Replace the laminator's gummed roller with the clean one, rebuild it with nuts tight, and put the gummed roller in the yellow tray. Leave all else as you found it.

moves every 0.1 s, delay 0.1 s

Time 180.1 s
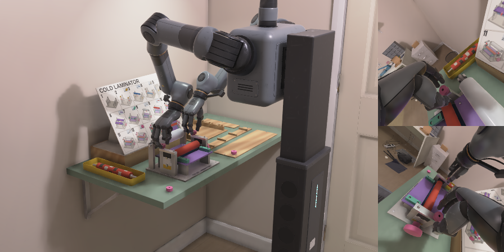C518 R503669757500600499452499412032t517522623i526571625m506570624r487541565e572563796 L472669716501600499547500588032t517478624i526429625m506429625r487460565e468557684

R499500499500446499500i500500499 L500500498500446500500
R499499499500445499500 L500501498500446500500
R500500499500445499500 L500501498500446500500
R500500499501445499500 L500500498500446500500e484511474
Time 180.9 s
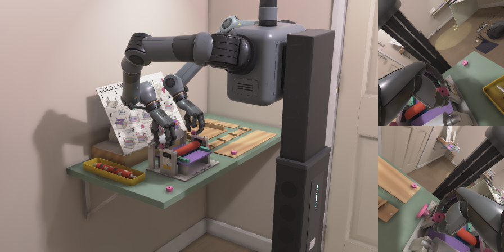C518 R503669757500600498586499449032t517522623i526571624m506571625r487540567e543565782 L472669716501600499414501550032t517478624i526429625m506429625r487460566e457568665

R501500500501445499500 L502500499500446500500
R501499500501445499500 L502499499500446500500
R501499500501445500500 L502500500501446501500
R501500499501445500500 L502500500501446501500
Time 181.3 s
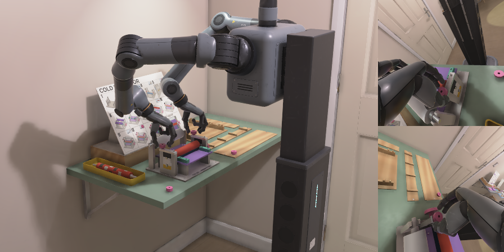C518 R504669757501600498596500528032t517522623i526571624m506571625r487540567e534559773 L472669715501600499404501471032t517478624i526429625m506429625r487460566e452567646

R501500500501445500500e490476482 L502499500501446501500
R501500501500445500500 L502499501501445501500
R501499500500445500500e499478491 L502499502501445501500
R501500500500445500500e504483499 L502499502501446501500
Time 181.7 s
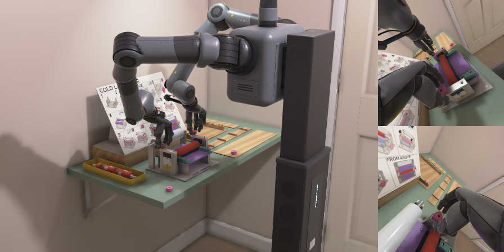C518 R504669758501600499544501590032t517522623i526571624m506571625r487540567e530549766 L472669715501600499457499410032t517478624i526429625m506429625r487460566e452562631

R500500501501446500500e507486504 L501498502501446501500e500499503
R499500500501450500500 L500499501501450502500e499519494
R499500499500469500500 L500501497499469502500
R500499498500489500500
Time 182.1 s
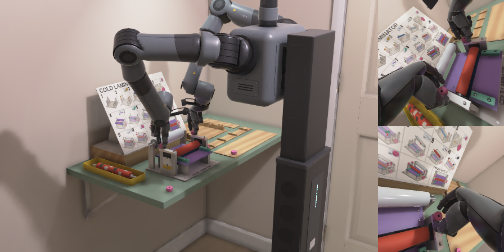C518 R504669758501600500466501594032t517522623i526571624m506571625r487540567e532543766 L472669717502600500534499406032t517478624i526429625m506429625r487460566e452562631

hold
hold
hold
L501499500500500500500
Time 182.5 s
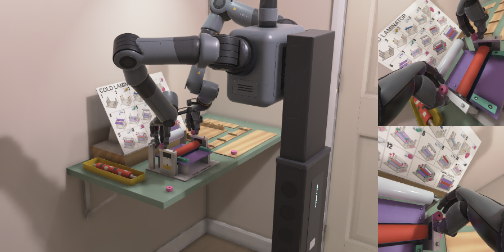C518 R504669758502600500457501590032t517522623i526571624m506571625r487540567e532541766 L472670716501600499543499410032t517478624i526429625m506429625r487460566e452564631

R500501500t500504500i500496500m500495499 L501500500t500494500i500505500m500505500
R499503500i499491500m500495499 L500502501
R499503500500501500500t500504500i500496500m500495500 L499503502500501500500t500494500i500505500m500505500
R499502500t500504500i500496500m500496500 Lt500495500i500505500m500505500
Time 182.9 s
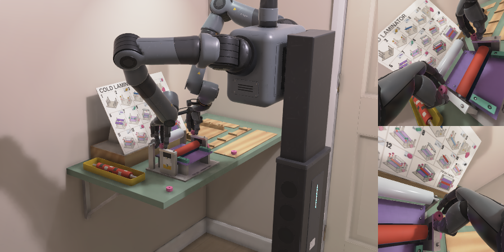C518 R504670758501600500457501590024t517526623i525565624m506567624r487540567e532542766 L472670716501600499543499410023t517473624i525433625m506433625r487460566e451564632

R500502500500501500500i500502500m500496500 L500501500501501500500t500495499i500502500m500503499
Rt500503500m500496500 Lt502475491i499511497m500511495r500500498
R500500500500502500500t501514496i499493498m500494498r500500499 L500500500500502500500t505460480i499518492m500519490r500500497
R499500500t503527490i499485496m500488495r500500497 Li499518492r500500497
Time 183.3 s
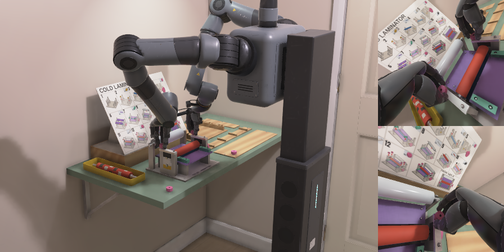C518 R504670758501600500459501591020t517529623i525566624m506563625r487540567e532543766 L472670716501600500542499409016t517469623i525437624m506436624r487460565e452565631

R498500501500514500500t503526490m500488494 L499500501500514500500t505464483i499518493m500519491r500500497
R498499502500536501500t504526490i499486496m500488494r500500497 L498499502500536500500t504466484m500518492r500500497
R498500502500550501500t505529487i499485494m500486493r500500497 L498499502500550500500t504468486i499516495m500517493r500500497
R498500502500554500500t505531486i499484494r500500497 L499500502500555500500t504471488i499513496m500514494r500500497
